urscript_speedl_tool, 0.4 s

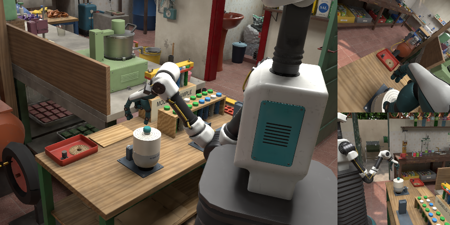R -80 609 1202, -1 100 1, -88 -2 48, 55, tips 15 12 124, 24 82 125, 7 82 125, -10 40 66, -21 39 60. Base. Camera 881, 3 43 90, 100 -6 0

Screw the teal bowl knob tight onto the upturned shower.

halt
